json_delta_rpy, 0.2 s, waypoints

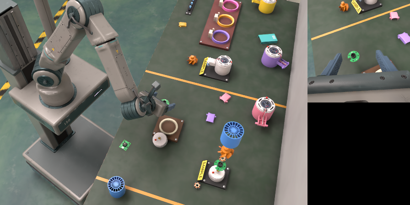R 504 182 81, 2 77 -63, 100 -3 0, 79. Base. Camera 925 -451 1140, -34 46 -82, 80 60 0

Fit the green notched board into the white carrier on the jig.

{"arm": {"position": {"x": 28.5, "y": -49.4, "z": 9.9}, "rotation": {"roll": 0.4, "pitch": 0.3, "yaw": 6.5}}}
